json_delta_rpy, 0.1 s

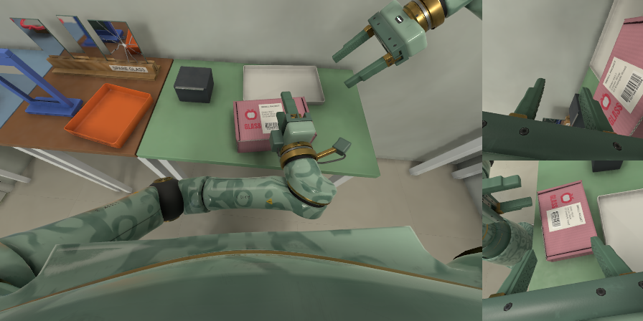R 517 -264 245, -2 65 -76, 100 3 0, 78. L 443 -117 205, 100 3 -7, -7 0 -100, 50. Base. Camera 157 -3 522, 43 -2 -90, -5 -100 0

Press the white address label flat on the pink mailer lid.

{"right": {"position": {"x": -0.4, "y": -0.7, "z": 8.0}}, "left": {"position": {"x": -0.3, "y": -0.1, "z": 7.9}}}
